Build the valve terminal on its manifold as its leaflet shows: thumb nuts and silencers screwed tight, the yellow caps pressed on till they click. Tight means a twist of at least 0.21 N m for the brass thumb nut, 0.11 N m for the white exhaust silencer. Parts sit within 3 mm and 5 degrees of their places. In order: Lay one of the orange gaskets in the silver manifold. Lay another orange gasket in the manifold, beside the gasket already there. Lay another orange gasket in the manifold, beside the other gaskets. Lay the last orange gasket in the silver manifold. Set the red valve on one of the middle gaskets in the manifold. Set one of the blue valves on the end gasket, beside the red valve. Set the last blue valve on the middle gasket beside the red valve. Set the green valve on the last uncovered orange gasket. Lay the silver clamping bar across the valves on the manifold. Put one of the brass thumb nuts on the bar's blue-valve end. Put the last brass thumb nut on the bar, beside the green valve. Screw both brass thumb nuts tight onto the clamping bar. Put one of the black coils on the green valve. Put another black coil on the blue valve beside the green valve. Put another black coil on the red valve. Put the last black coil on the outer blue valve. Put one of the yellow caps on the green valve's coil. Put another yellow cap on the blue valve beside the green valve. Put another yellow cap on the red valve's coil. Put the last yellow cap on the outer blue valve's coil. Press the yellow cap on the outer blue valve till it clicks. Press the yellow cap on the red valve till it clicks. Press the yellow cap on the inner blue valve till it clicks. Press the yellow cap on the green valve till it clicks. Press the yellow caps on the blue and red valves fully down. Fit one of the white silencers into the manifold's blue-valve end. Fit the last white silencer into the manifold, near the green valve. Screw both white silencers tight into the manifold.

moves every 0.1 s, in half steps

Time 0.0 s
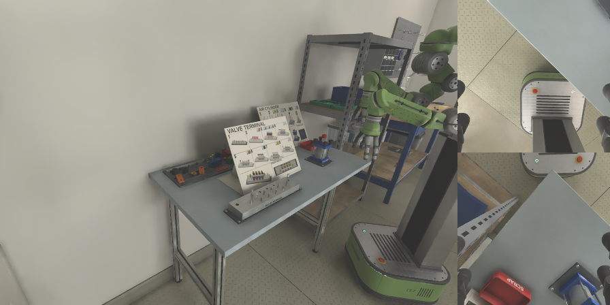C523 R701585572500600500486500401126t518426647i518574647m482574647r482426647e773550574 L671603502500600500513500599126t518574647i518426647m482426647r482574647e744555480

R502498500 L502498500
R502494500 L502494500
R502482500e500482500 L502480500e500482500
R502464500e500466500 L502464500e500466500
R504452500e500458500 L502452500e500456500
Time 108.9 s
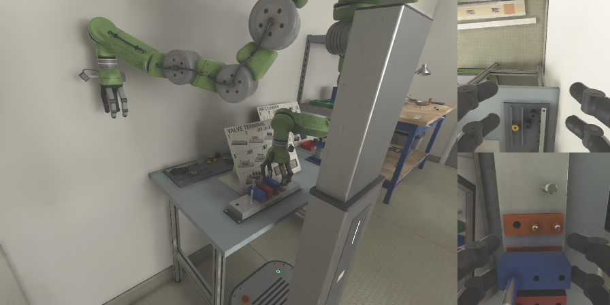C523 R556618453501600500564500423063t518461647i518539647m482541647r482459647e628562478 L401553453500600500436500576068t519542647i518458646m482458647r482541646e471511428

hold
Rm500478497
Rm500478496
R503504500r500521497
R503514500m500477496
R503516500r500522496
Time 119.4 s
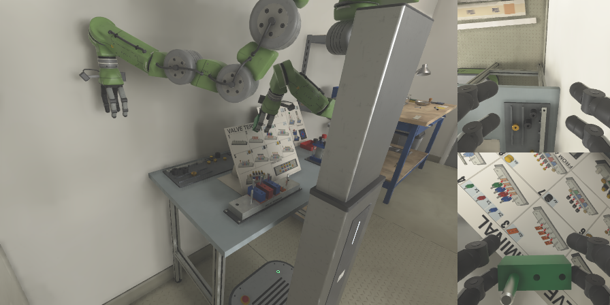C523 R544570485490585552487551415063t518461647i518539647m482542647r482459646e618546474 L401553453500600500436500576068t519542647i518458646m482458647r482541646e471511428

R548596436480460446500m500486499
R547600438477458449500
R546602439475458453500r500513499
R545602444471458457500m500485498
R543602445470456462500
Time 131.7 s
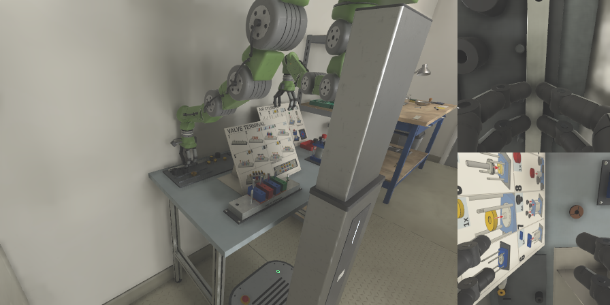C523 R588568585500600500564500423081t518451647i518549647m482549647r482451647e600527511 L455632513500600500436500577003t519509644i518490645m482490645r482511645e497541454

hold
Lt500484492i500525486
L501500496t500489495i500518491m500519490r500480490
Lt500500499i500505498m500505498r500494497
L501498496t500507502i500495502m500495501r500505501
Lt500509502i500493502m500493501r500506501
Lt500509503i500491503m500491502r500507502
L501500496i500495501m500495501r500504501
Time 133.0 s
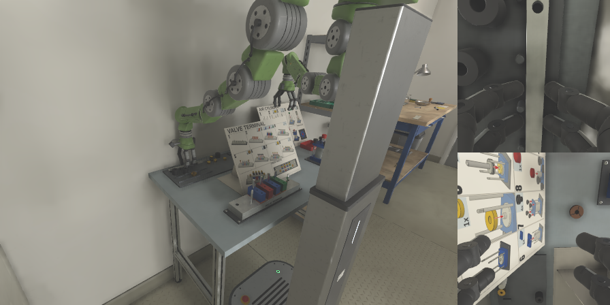C523 R588568585500600500564500423081t518451647i518549647m482549647r482451647e600527511 L453633511500600500437500578019t519517647i518483647m482483647r482517647e496541454

hold
hold
hold
Lt500494500i500505500m500505500r500495500
hold
Lt500494500i500505500m500505500r500495500
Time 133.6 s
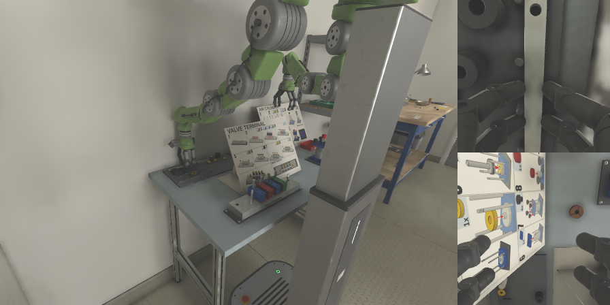C523 R588568585500600500564500423081t518451647i518549647m482549647r482451647e600527511 L453633511500600500437500578014t519515648i518484647m482485647r482515647e496541454

Lt500495497i500507497m500507497r500493497
Lt500487493i500519491m500519491r500482491
Lt500479488i500530483m500530483r500471484
Lt500477488i500532482m500531482r500469482e501508496
L502502494t500486493i500524487m500524487r500476487
L502486494t500485492i500525486m500525486r500474486
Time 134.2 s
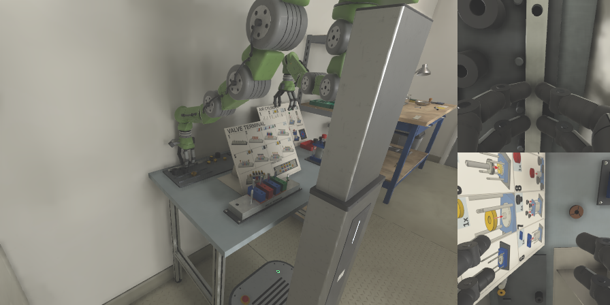C523 R588568585500600500564500423081t518451647i518549647m482549647r482451647e600527511 L453633511500600500437500578002t519508644i518490645m482490645r482511645e496542453

L505462494t500484491i500526485m500526485r500473485
L513428490t500483491i500526485m500527485r500472484e522516474
L527400481
L537382474
L546376470
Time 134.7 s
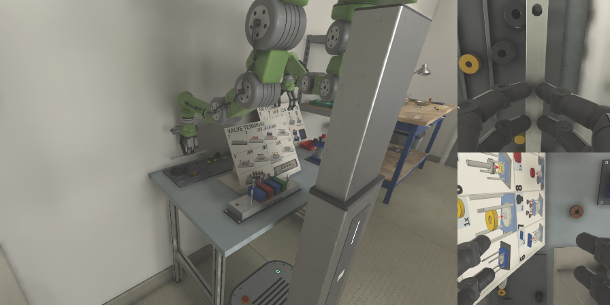C523 R588568585500600500564500423081t518451647i518549647m482549647r482451647e600527511 L458612507499600501437499578003t519509644i518490645m482490645r482511645e504546444

L550376469503500503500
L550378469511500509500
L552380466515500513500
L559384458515500513500
L568394450514500512500
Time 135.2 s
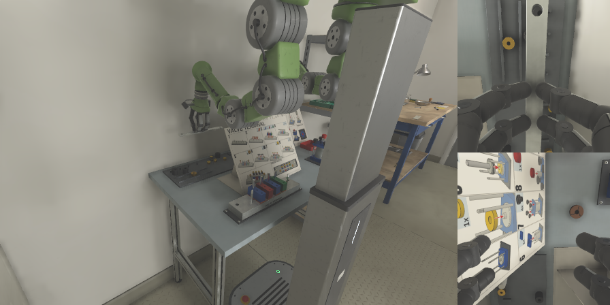C523 R587569585500600500564500423081t518451647i518549647m482549647r482451647e600526511 L472579498489599512438484576003t519509644i518490645m482490645r482511646e517545429

L576408441512500510500
L586428431509500508500
L595452423506500505500
L599480419
L600508414
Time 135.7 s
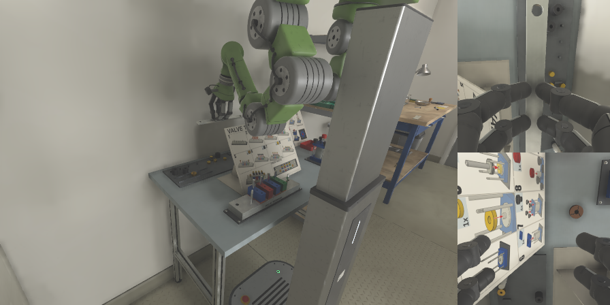C523 R588568585500600500564500423081t518451647i518549647m482549647r482451647e600526512 L497562480481596522439471574003t519509644i518490645m482490645r482511646e532543405

L599532416
L597550419
L590566424
L583580429497500495500
L579588433492500491500
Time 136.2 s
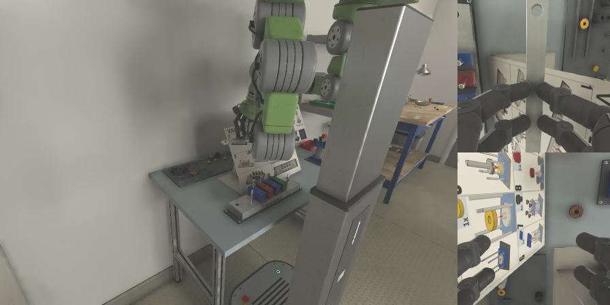C523 R588568585500600500564500423081t518451647i518549647m482549647r482451647e600527512 L522577459482596521439473574003t519509645i518490645m482490645r482511646e530549376

L575594438486500488500
L573596441482500485500
L572596445480500480500
L564586452480500480500
L553570458482500485500
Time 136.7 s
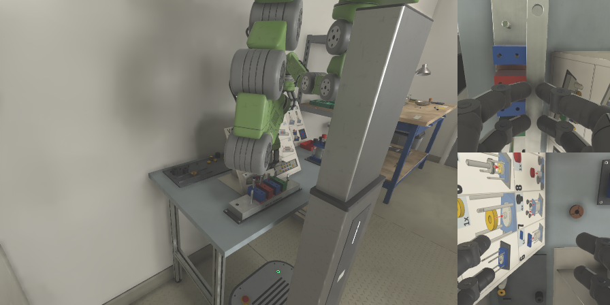C523 R587568585500600500564500423081t518451647i518549647m482549647r482451647e600527512 L541602444495600506437492577003t519509645i518490645m482490646r482511646e516553370

L536546470488500490500
L516520484495500493500
hold
hold
hold
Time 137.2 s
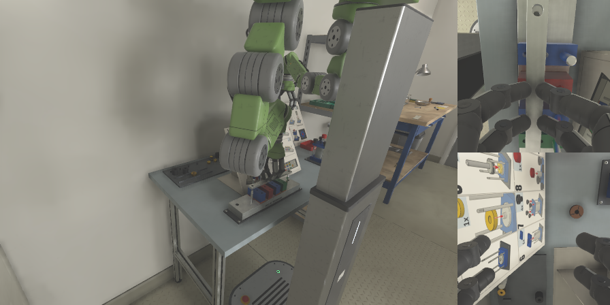C523 R587568585500600500564500423081t518451647i518549647m482549647r482451647e600527512 L546608440500600500436500577003t519509645i518490645m482490646r482511646e514554370

hold
L503500500
hold
hold
hold
L500506497
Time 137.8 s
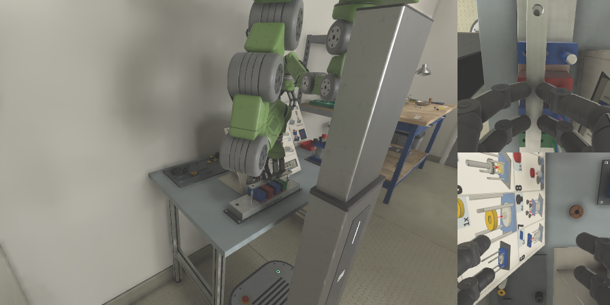C523 R587568585500600500564500423081t518451647i518549647m482549647r482451647e600527512 L546608440500600500436500577003t519509645i518490645m482490646r482511646e514554370

L500512497500498500500
L500510497
L501508496
L503508497
L501508498
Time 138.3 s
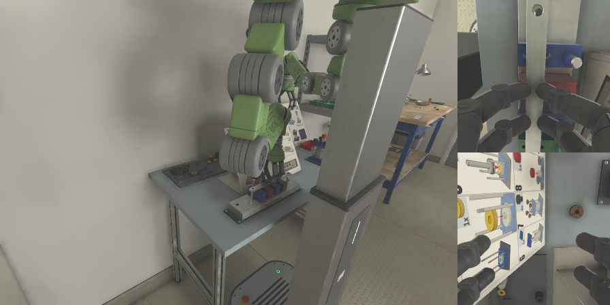C523 R587568585500600500564500423081t518451647i518549647m482549647r482451647e600527512 L546611440500600500436500577003t519509645i518490645m482490646r482511646e514554370

hold
hold
hold
L501516498
L501530498
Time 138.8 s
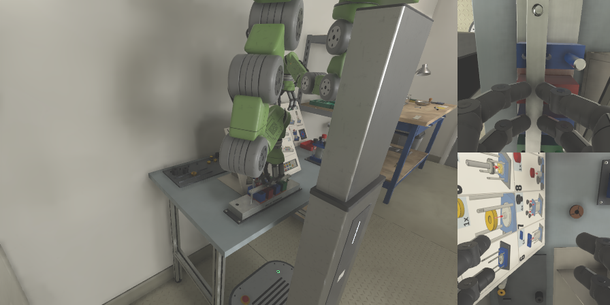C523 R587568585500600500564500423081t518451647i518549647m482549647r482451647e600527512 L546614440500600500436500577003t519509645i518490645m482490646r482511646e514555370

L500520497
hold
L500502497
hold
Lm500527484r500472484
Lt500489494i500519490m500520489r500479489
L500498497t500499499i500505497m500505497r500494497
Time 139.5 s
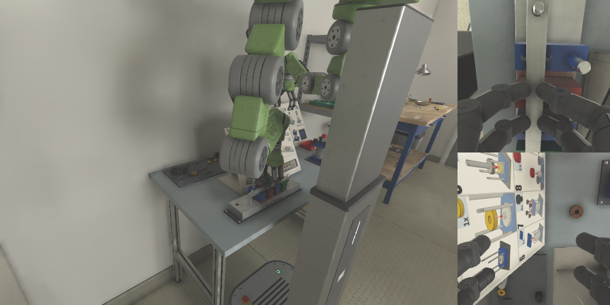C523 R588568585500600500564500423081t518451647i518549647m482549647r482451647e600527512 L546616440501600500436500577003t519509645i518490645m482490645r482511646e514555369

Lt500507502i500494501m500494501r500504501
Lt500509502i500492502m500492501r500506501
L501500498t500509502i500491502m500491502r500507501
Lt500504501i500496501m500495501r500504501
L501494498t500502500i500497500m500497500r500503500
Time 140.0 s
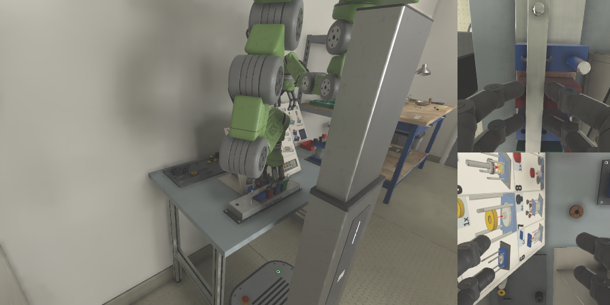C523 R587568585500600500564500423081t518451647i518549647m482549647r482451647e600527512 L546616440500600500436500577020t519518647i518482647m482482647r482517647e514555370

L497470500502496501500t500507500i500493500m500493500r500507500
L489442507503492503500t500508500i500491500m500492500r500509500
L470420520512476510500t500507500m500493500
L452410533520458517500
L438406542522448514500
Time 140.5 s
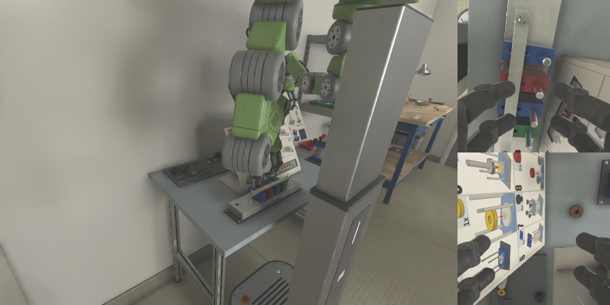C523 R587568585500600500564500423081t518451647i518549647m482549647r482451647e600527512 L541602443495600506426492567035t519526647i518474647m482475647r482526647e516553369

L430406549522444511500
L426408550520440507500
L425410552520440504500
L423416555517440499500
L417422558515440494500
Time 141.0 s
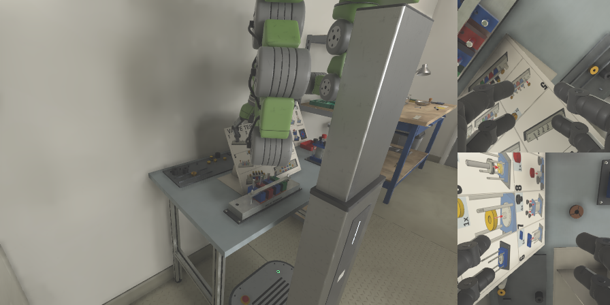C523 R588568585500600500564500423081t518451647i518549647m482549647r482451647e600527512 L519574459482597519403480511037t519526647i518473647m482474646r482527647e532552380

L409432562512440492500
L404444565510440488500
L398466569510440488500
L397492567510444488500
L400528557507452488500
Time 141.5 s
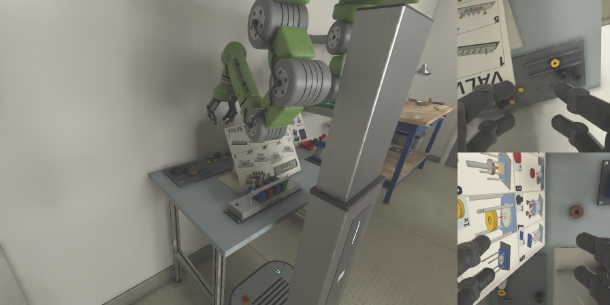C523 R588569585500600500564500423081t518451647i518549647m482549647r482451647e600527512 L493563478484597518411493455037t519526647i518473647m482474646r482527647e530547409

L410564545503460487500
L427594528496472489500
L444610511489484488500
L460620501484492484500
L468624494479498482500
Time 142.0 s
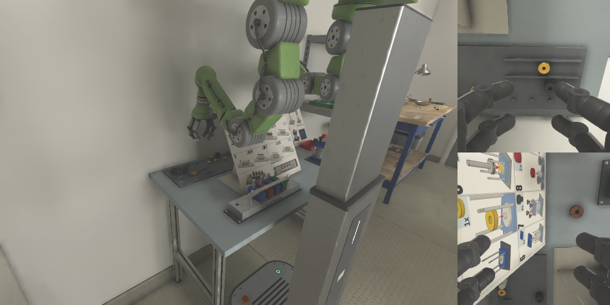C523 R587568585500600500564500423081t518451647i518549647m482549647r482451647e600527511 L475589485494600507423500436037t519526647i518473647m482474646r482527647e520558423

L472622492480500483500
L475618492485500487500
L482598493492500494500
L491574495
L497540497
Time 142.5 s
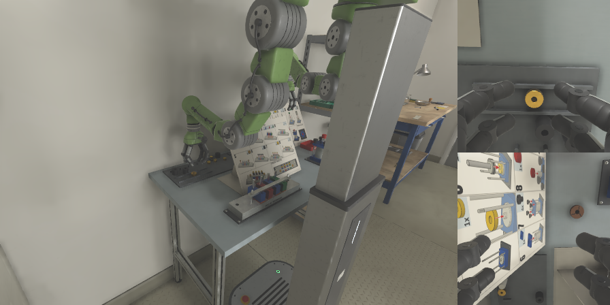C523 R587569585500600500564500423081t518451647i518549647m482549647r482451647e600527511 L469618483505600494423500436037t519526647i518473647m482474646r482527647e515561427

L500514497
hold
hold
L501522498
L500542500
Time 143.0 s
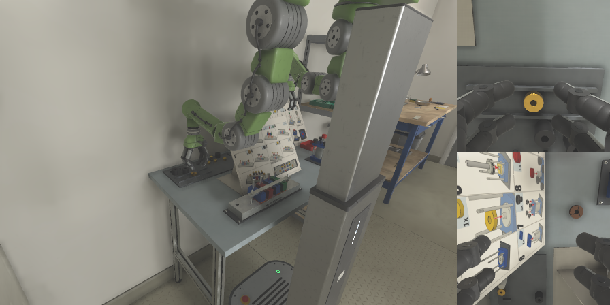C523 R588568585500600500564500423081t518451647i518549647m482549647r482451647e600527511 L469620483504600494423500436037t519526647i518473647m482474646r482527647e515562427

L498548499
L500542497
L501532496
L501522496
L501512498
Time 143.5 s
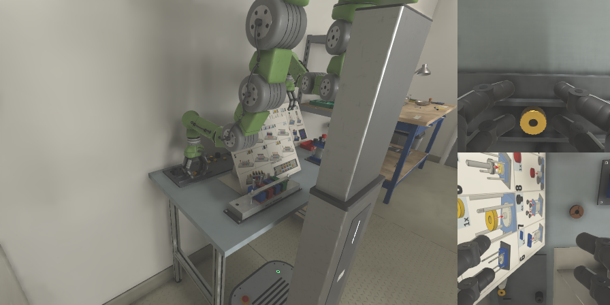C523 R588568585500600500564500423081t518451647i518549647m482549647r482451647e600527511 L469632483505600494423500436037t519526647i518473647m482474646r482527647e515563427

hold
hold
L500498497
hold
hold
L500498497
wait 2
Lt500497500i500503500m500503500r500497500
Lt500495500i500505500m500505500r500495500
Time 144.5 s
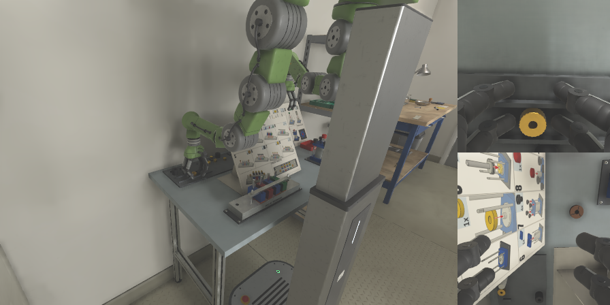C523 R588568585500600500564500423081t518451647i518549647m482549647r482451647e600527511 L469633483505600494423500436035t519525647i518475647m482475646r482526647e515563427

Lt500495500r500495500
L500498497t500495500i500505500m500505500r500495500
Lt500496500i500505500m500504500r500495500
Lt500496499i500506499m500506499r500494499
Lt500492497i500511496m500512496r500488496
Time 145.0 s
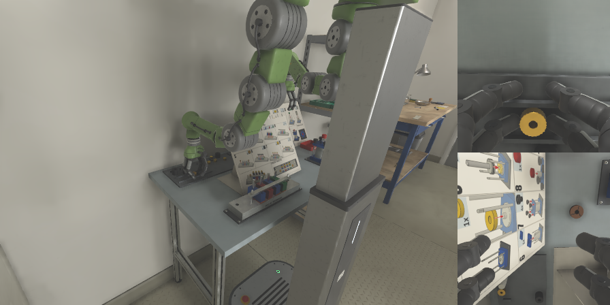C523 R588568585500600500564500423081t518451647i518549647m482549647r482451647e600527511 L469633483505600494423500436020t519518646i518482646m482480647r482520647e515563427

Lt500488495i500517493m500519492r500481492
Lt500491496i500513494m500517493r500483493
Lt500506502i500493503m500501500r500499500
L501492498t500509504m500501501
L501468498
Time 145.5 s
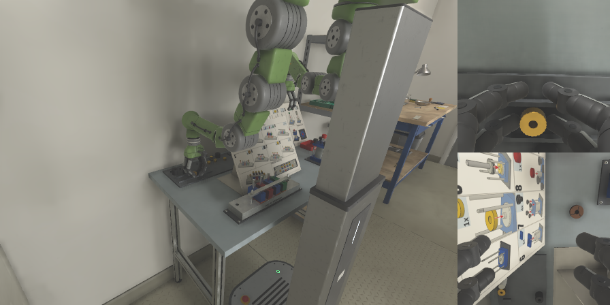C523 R587568585500600500564500423081t518451647i518549647m482549647r482451647e600527511 L469631483505600494423500436015t519516646i518485645m482479647r482520647e515563427

L503442497m500503500r500497500
L507412495i500498501
L512386495502500501500m500504499
L515372494508500506500m500505499r500496499
L518368491515500513500
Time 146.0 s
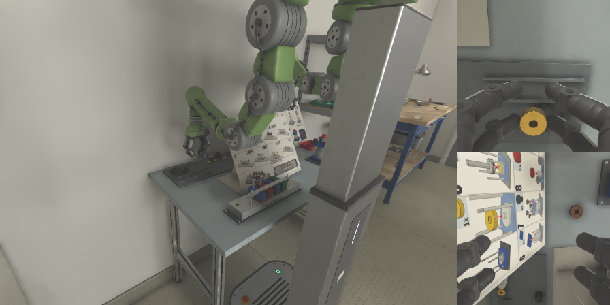C523 R587569585500600500564500423081t518451647i518549647m482549647r482451647e600527511 L471606482501600498423500436020t519518646i518482647m482480647r482520647e517561425

L523368485517500514500m500505499r500495499
L532372477514500512500
L546384460509500508500m500506498r500494498
L562404442506500505500
L578444422r500494498
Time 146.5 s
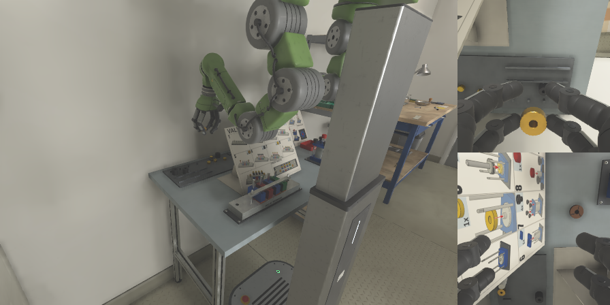C523 R588569585500600500564500423081t518451647i518549647m482549647r482451647e600526511 L483572472490599512423500436020t519518646i518482647m482480647r482520647e527550413

L589484410500502500500m500506498r500493498
L591520407502502501500m500507498e577490377
L588544407502500501500
L584558412m500507497
L582568415497500495500r500492497
